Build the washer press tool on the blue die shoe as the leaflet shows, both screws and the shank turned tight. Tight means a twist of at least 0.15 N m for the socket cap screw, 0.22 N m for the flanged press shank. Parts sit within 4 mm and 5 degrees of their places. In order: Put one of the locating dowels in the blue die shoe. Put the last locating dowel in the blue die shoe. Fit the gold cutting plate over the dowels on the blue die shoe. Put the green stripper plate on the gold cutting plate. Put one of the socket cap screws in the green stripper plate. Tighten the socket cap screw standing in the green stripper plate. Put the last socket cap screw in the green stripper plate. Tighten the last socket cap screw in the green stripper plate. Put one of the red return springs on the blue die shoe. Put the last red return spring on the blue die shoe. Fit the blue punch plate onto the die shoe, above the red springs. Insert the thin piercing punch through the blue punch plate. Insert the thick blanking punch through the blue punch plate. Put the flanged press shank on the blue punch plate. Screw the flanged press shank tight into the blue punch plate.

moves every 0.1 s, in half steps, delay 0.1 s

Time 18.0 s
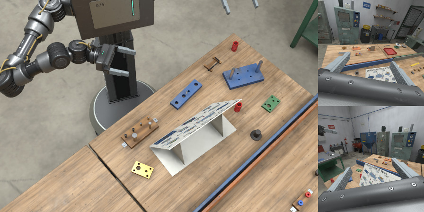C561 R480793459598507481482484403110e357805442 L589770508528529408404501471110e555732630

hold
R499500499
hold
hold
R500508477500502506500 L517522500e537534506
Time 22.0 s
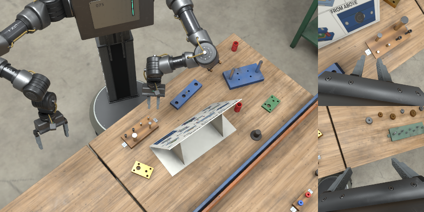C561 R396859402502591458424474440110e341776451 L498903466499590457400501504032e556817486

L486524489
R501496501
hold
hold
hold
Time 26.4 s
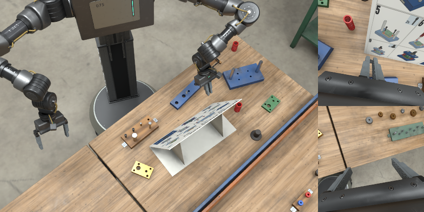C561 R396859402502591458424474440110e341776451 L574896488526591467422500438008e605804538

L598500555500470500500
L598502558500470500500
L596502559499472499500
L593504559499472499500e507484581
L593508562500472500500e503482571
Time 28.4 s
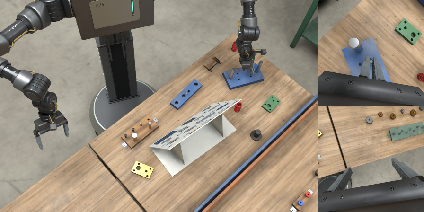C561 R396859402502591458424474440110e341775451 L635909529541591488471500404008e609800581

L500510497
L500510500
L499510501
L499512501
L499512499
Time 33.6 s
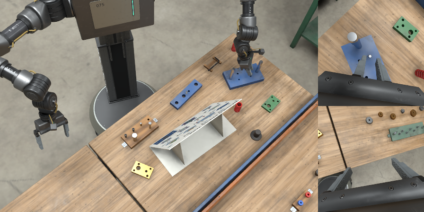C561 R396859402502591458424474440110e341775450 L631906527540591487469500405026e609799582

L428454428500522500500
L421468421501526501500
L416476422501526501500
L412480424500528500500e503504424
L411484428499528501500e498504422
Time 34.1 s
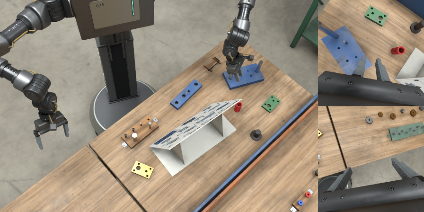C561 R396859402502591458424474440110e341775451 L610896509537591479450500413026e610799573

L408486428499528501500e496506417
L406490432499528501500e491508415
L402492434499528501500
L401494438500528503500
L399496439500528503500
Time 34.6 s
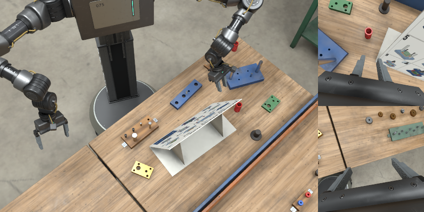C561 R396859402502591458424474440110e341776451 L586893490529591469430498429032e608801551

L398498444499528501500
L395498447497528503500e464508408
L394500451497528503500e460506410
L392500452499530501500
L394504456501528501500
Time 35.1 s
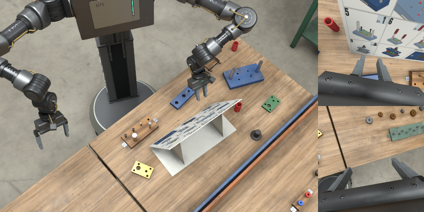C561 R396859402502591458424474440110e341775450 L558892476518591462414496449032e600804526

L392504458501528501500
L390506461500528500500
L390508464500528500500e423512418
L390510466499526499500
L388510468500528497500
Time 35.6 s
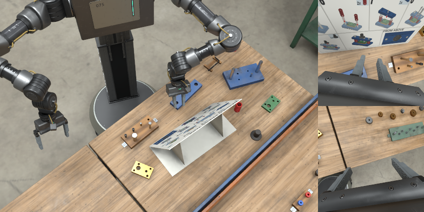C561 R396859402502591458424474440110e341775450 L530894466508591459404496473032e583808503

L388514471500528497500
L391518476500526497500
L390522478500526497500
L394526479500522497500e414526459
L401534480500518500500e416528471
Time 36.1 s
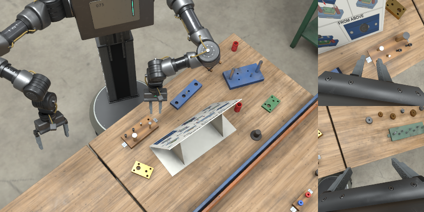C561 R396859402502591458424474440110e341775451 L500899458501591458400500497032e560813487

L421538480500512500500
L449538483
L476528487
hold
L500502500499502501500
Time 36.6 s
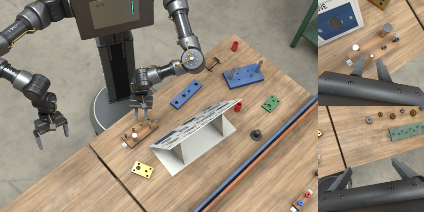C561 R396859402502591458424474440110e341775451 L485907454499591459400500504032e544821482

hold
hold
L499510496
L497524492
L499532487
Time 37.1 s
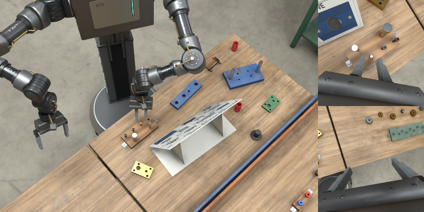C561 R396859402502591458424474440110e341775451 L485909453498591458400500504032e544822482

L500532489499500499500
L499526490
L499520493
hold
L501504499
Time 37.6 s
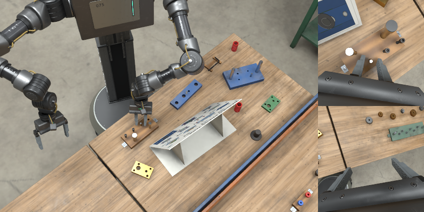C561 R396859402502591458424474440110e341775451 L485916451499591458400501504032e543826484

hold
L500500500500500500468
hold
hold
hold
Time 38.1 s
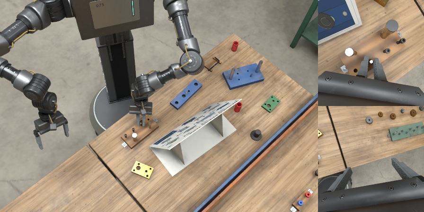C561 R396859402502591458424474440110e341776451 L485916451499591458400501504010e543826484

hold
hold
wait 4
L500476500
L503452500
L510434501
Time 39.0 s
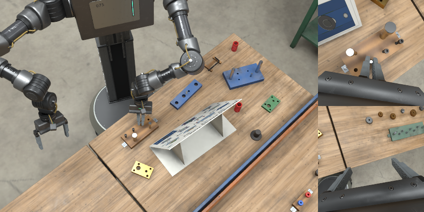C561 R396859402502591458424474440110e341776451 L485913450498590457400500504008e543825484

L521424501500498500500
L544418504500494500500e534430491
L565416505501492499500e547406493
L581420510501490499500e554400503
L589426515501488499500e561400513
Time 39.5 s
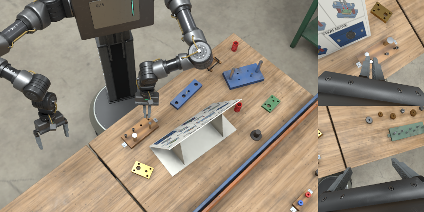C561 R396859402502591458424474440110e341775451 L495892451500590457400500501008e550809481

L595432521500488500500e572410527
L596438522501488501500e581428541
L598442527501488501500
L599446531501490499500
L601450535501490499500
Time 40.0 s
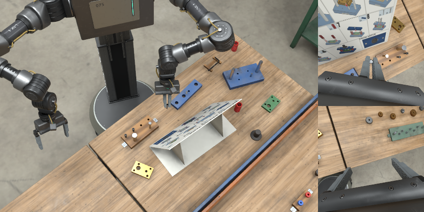C561 R396859402502591458424474440110e341775451 L520875457504591458401500490008e570788490

L598454538500488500500
L599458542500488500500
L601462546500488500500e575470597
L599466551501488499500e570476603
L599470553501488499500e565490610
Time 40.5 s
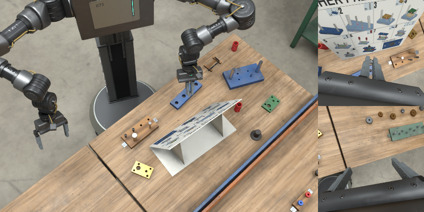C561 R396859402502591458424474440110e341775451 L546864468508591459402500480008e592779512

L596476556500488500500e560502619
L596480559500488500500e553506626
L596484565500490500500e543512633
L594490568499490499500
L591498570500488500500
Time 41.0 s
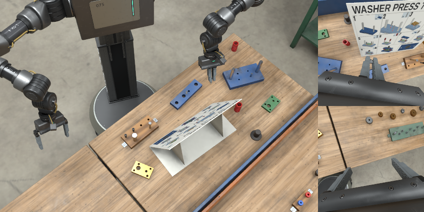C561 R396859402502591458424474440110e341775451 L572858484513591460405500470008e607779545

L588502573501488499500
L586510575501488499500
L582518576500488500500
L578530578500488500500
L575538578499488499500
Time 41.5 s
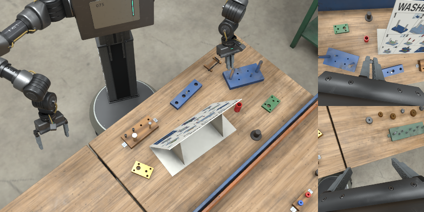C561 R396859402502591458424474440110e341775451 L594861504517591462408500460008e610789581

L568550576499488499500
L562560573500490500500
L554572568501490499500e470526569
L545584559501488499500e478522554
L534592548499490499500
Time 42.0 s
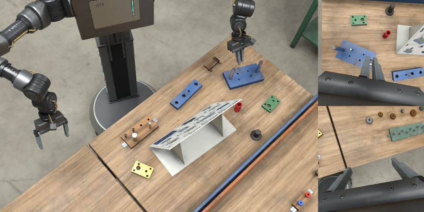C561 R396859402502591458424474440110e341775451 L611877523521591464413501451008e602797606

L527600541500490500500e499496504
L520602531500492500500e515480473
L513598521e525480446
L506580511499498499500e525490441
L499562504
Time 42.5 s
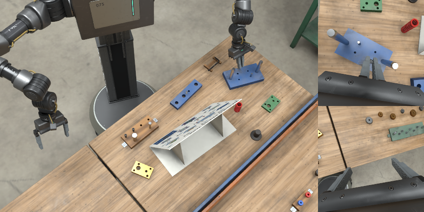C561 R396859402502591458424474440110e341775451 L617903532524591465416501445008e603796604

L496532499
hold
hold
hold
hold
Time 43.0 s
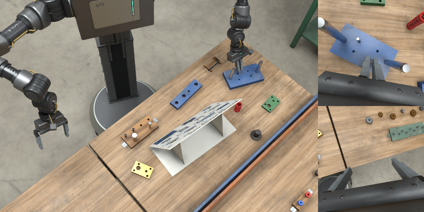C561 R396859402502591458424474440110e341775451 L617909532524590465417501445008e606796597

hold
hold
L500500497
hold
hold
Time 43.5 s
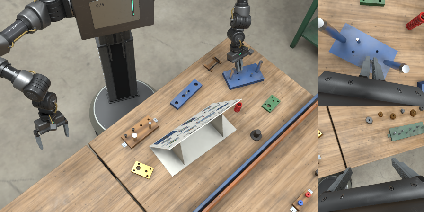C561 R396859402502591458424474440110e341775451 L617909532524590465417501445008e606796597

hold
L499502501
hold
L497506500
L499508501
L499512501
L499512501
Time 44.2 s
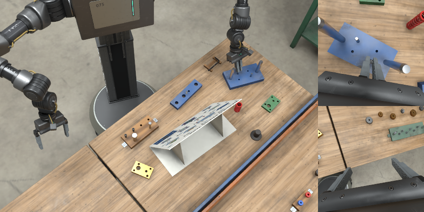C561 R396859402502591458424474440110e341775451 L617910532524590465417501445008e606797595

L500512500
L500510500
L500510500
L499512501
L499512501
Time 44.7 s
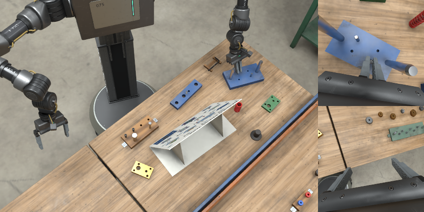C561 R396859402502591458424474440110e341775451 L617913532524590465417501445008e607798592

L500512500
L500512500
L500500500
hold
hold
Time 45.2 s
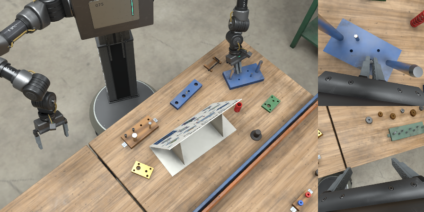C561 R395859402502591458424474440110e341775451 L617915532525590464417501445008e607798590

hold
hold
hold
L500500500500500500512
hold
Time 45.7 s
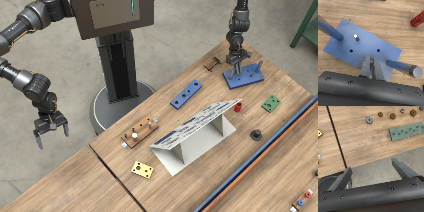C561 R396859402502591458424474440110e341775451 L617915532524590465417501445008e607798591

hold
hold
L497492503501498501500
L490470510
L492450514503500503480
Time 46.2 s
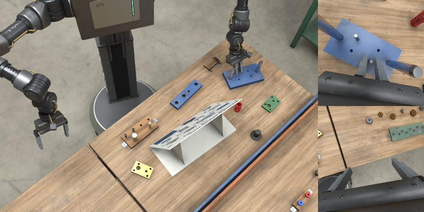C561 R396859402502591458424474440110e341775451 L617914532524591465417501444020e607798591

L510438510513502510500
L534440500524502515500
L558460487531500520500
L569488476534498523500
L566516473533498524500
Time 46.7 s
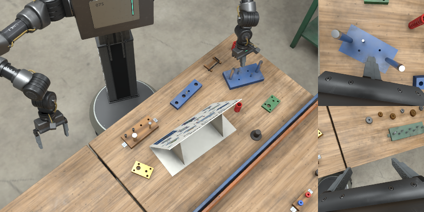C561 R395859402502591458424474440110e341775451 L622901533515596478416501445000e606795596

L555534476528500520500
L534542486521500513500
L516538496513500507500
L504520501
hold
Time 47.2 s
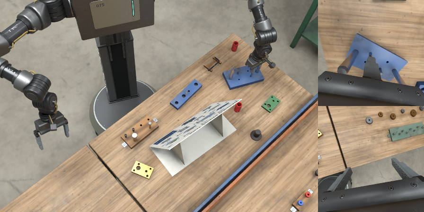C561 R396859401502591458424474440110e341775451 L634909528500600500417499445000e610799570

L500500500
hold
hold
L500504500
L500508500
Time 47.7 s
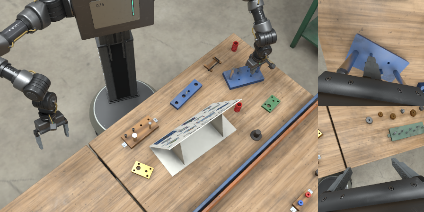C561 R396859402502591458424474440110e341775451 L634909529500600500417500445000e610800569

L499510501
L499510501
L500512500
L501514499
L501520501
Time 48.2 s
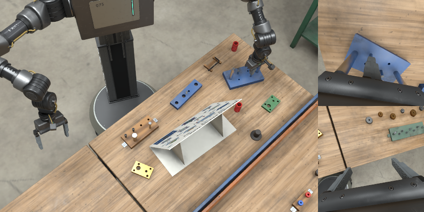C561 R395859402502591458424474440110e341775450 L634911529500600500417500445000e610801568

L501524501
L501528501
L501532501
L501536501
L507508499501500501500
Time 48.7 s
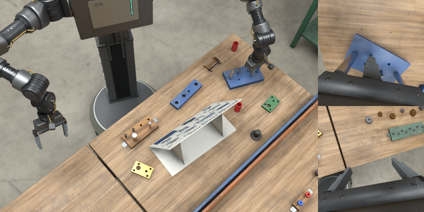C561 R395859402502591458424474440110e341775450 L634911529501600499417500445000e610801568

L504508499
hold
hold
hold
hold
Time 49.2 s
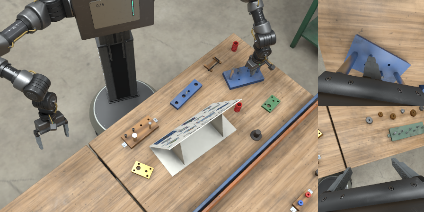C561 R396859402502591458424474440110e341775450 L634911528501600500417500445000e610801568

L499504501
L497488503499500499500
L494468509497498492500
R499500501 L487452516494496483500
L476448527491494475500
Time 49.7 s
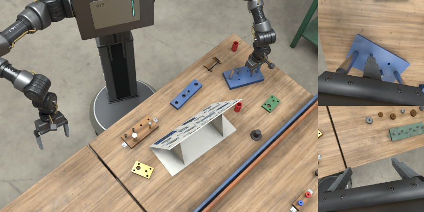C561 R396859401501591458424474440110e341775451 L634909529503600499417502444000e610799572

L468456535491492469500
L465468541491492469500
L463478540491494469500
L465484538493494473500
L468490535494496480500
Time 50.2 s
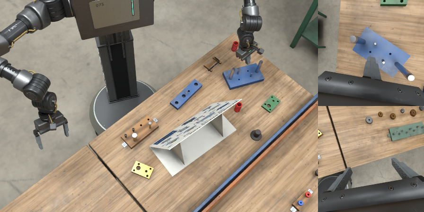C561 R396859402502591458424474440110e341775451 L626898538530595493424519438000e607795593

L473496530496498487500
L484498516499498493500
hold
hold
hold
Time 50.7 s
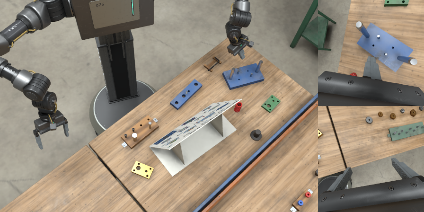C561 R396859402502591458424474440110e341775451 L620896544540591491428526436000e605794599

L500500500
hold
hold
L499500504
hold
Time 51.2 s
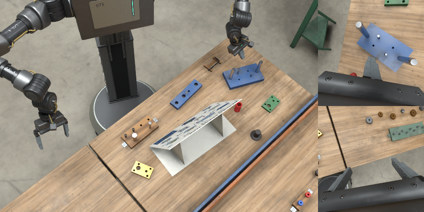C561 R396859402502591458424474440110e341775450 L620897544540591491428525436000e605794599

hold
hold
B504500499
B515500495
B530500490
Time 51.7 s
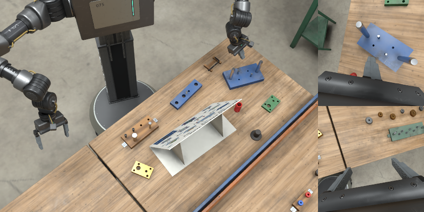C561 R396859401502591458424474440110e341776450 L620896543540591491428525436000e605794599

B544499486
B552499483
B555499483
B552499485
B543499487
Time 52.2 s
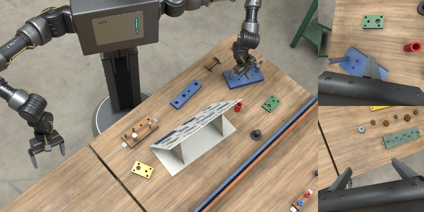C561 R394860378499591458421474445110e342776433 L626897507539591489424526440000e613794568

B530500491
B514500497
hold
hold
hold
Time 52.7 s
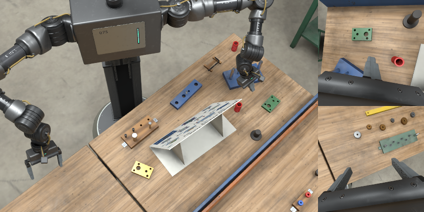C561 R392859369498591458420474446110e342776423 L628897494539591488423526442000e617794550

hold
hold
hold
hold
hold
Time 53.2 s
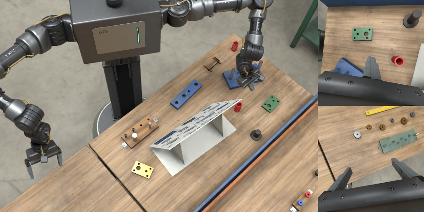C561 R392859369498591458420474446110e342776423 L628897494539591488423526442000e617794550

hold
hold
L479496500502504501500
L453492502503508503500
L429492503503510503500
